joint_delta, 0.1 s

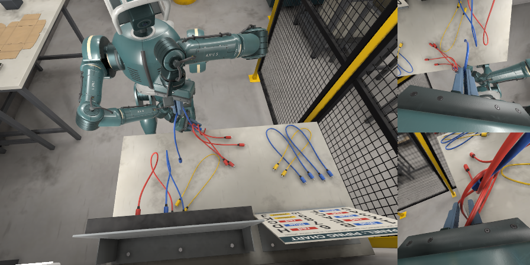R joints 91 -2 -123 115 6 -37 94, 276 198 28, 17 80 -58, 98 -21 0, 21. L joints 131 34 -94 95 123 -102 43, 403 130 361, 6 -2 -100, -37 -93 0, 5. Torso joints 382. Base. Camera 793 185 887, -49 1 -87, 7 100 -2

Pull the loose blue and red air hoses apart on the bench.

R500500500500500500500479 L500500500500500500500495 B500500500
